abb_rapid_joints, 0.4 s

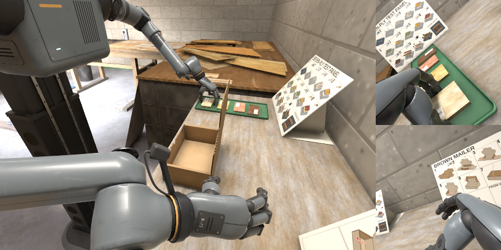R joints 11 60 -33 104 77 -13 50, 604 -208 154, 20 86 -47, 98 -22 0, 70, tips 17 4 124, 28 90 125, 6 90 125, -16 90 121. L joints -15 82 -31 102 32 -14 46, 438 475 20, 1 0 -100, -100 7 -1, 57, tips 16 -7 123, 27 -81 124, 6 -79 125, -13 -40 67. Torso joints 735. Base. Camera 572 -460 454, -22 82 -53, 96 26 0
T_ROB_R: MoveAbsJ [10.9,59.8,-32.6,104.1,76.9,-12.5,50.0], vmax, fine, tool0;
T_ROB_R: g_MoveTo 69.8;
T_ROB_R: Set_thumb [16.8,3.7,123.8];
T_ROB_R: Set_index [27.5,90.0,124.8];
T_ROB_R: Set_middle [5.6,90.0,124.7];
T_ROB_R: Set_ring [-16.4,89.8,121.4];
T_ROB_L: MoveAbsJ [-15.3,81.6,-31.0,102.4,31.5,-14.3,46.3], vmax, fine, tool0;
T_ROB_L: g_MoveTo 56.7;
T_ROB_L: Set_thumb [16.2,-6.8,123.5];
T_ROB_L: Set_index [26.7,-81.0,124.5];
T_ROB_L: Set_middle [5.6,-78.9,124.6];
T_ROB_L: Set_ring [-13.1,-40.1,66.9];
Set_torso [735.5];
Set_base [0.0,0.0,0.0];

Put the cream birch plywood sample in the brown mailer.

T_ROB_R: MoveAbsJ [11.0,59.7,-32.5,104.1,76.3,-12.8,50.5], vmax, fine, tool0;
T_ROB_R: g_MoveTo 69.7;
T_ROB_R: Set_thumb [17.0,3.8,123.9];
T_ROB_R: Set_index [27.9,90.2,124.8];
T_ROB_R: Set_middle [5.6,90.2,124.7];
T_ROB_R: Set_ring [-16.3,90.0,121.4];
T_ROB_L: MoveAbsJ [-15.5,80.7,-30.8,101.8,30.9,-13.9,46.1], vmax, fine, tool0;
T_ROB_L: g_MoveTo 38.6;
T_ROB_L: Set_thumb [17.2,-18.0,123.5];
T_ROB_L: Set_index [26.4,-73.8,124.8];
T_ROB_L: Set_middle [5.6,-73.3,123.8];
T_ROB_L: Set_ring [-13.1,-40.1,63.9];
Set_base [-0.1,0.0,0.0];
